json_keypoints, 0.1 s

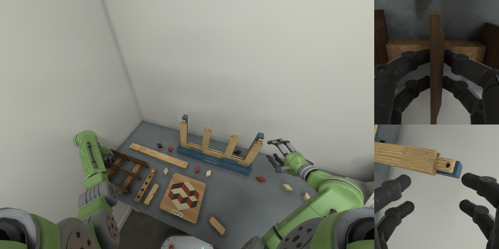R 456 -401 320, 89 12 -44, 43 14 89, 58, tips 18 -37 146, 18 37 146, -18 37 147, -18 -37 146. L 508 489 86, 2 0 -100, -94 35 -2, 7, tips 19 12 146, 18 -11 146, -18 -11 146, -18 12 146. Base. Head 0 45. Camera 115 1 829, 71 0 -71, 0 -100 0
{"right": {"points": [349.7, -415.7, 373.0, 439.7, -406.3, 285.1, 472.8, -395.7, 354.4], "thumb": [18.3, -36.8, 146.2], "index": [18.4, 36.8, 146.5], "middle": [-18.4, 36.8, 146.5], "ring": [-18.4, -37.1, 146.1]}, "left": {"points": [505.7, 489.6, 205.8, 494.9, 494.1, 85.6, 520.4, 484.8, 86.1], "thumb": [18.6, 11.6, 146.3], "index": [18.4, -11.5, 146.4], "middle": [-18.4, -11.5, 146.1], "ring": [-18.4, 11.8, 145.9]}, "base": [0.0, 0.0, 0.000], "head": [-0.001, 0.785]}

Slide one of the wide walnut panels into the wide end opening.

{"right": {"points": [349.4, -415.9, 373.0, 439.3, -406.5, 285.0, 472.6, -395.9, 354.6], "thumb": [18.3, -37.2, 146.2], "index": [18.4, 37.0, 146.5], "middle": [-18.4, 37.1, 146.5], "ring": [-18.4, -37.9, 146.1]}, "left": {"points": [509.2, 487.4, 238.8, 502.1, 491.2, 118.6, 520.9, 484.4, 118.9], "thumb": [18.6, -4.9, 138.7], "index": [18.4, 12.9, 134.6], "middle": [-18.4, 10.3, 135.3], "ring": [-18.4, -9.4, 135.2]}, "base": [0.0, 0.2, 0.000]}
